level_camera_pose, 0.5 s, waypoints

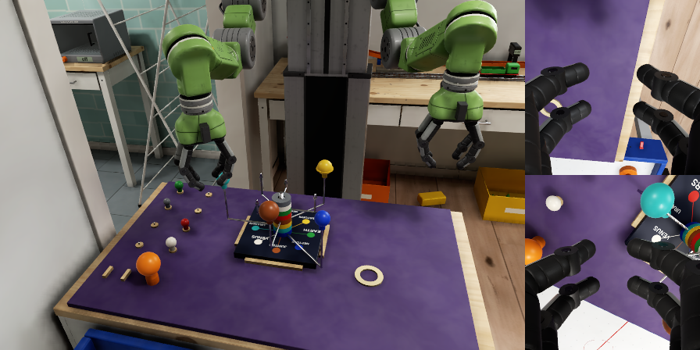R -136 431 707, 0 100 -1, 93 0 36, 25, tips 18 -21 146, 18 20 146, -18 21 145, -18 -20 146. L 349 424 732, 0 100 0, 99 0 -15, 38, tips 19 27 146, 18 -27 146, -18 -27 146, -18 27 146. Base. Camera 1408, -3 52 85, 100 6 0
R466608427500600499593500536025t500500500i500500500m500500500r500500500 L587606433500600500599500485038t500500500i500500500m500500500r500500500 B500500500

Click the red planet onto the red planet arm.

R446628439500600500600500505030t500498501i500504501m500503501r500497501 L587606433500600500599500484038t500499500m500501500r500499500
